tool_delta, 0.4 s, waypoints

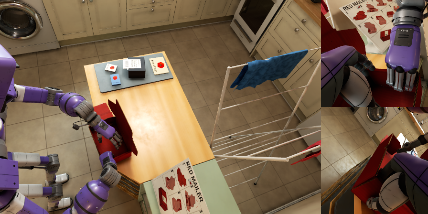R -137 1150 326, 18 97 16, -51 -5 86, 9, tips 14 34 124, 21 58 125, 4 57 125, -12 58 121. L -145 1081 403, 12 96 -27, -91 21 35, 88, tips 15 5 125, 21 -98 125, 1 -97 128, -13 -99 122. Base. Camera 1986, 10 86 51, 99 -11 0

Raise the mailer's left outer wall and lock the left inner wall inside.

R495502471500500500524t501485500i500515500m500515500r500514500 L446583462500505483501t500500500i500500500m503499498r500500500 B500500500
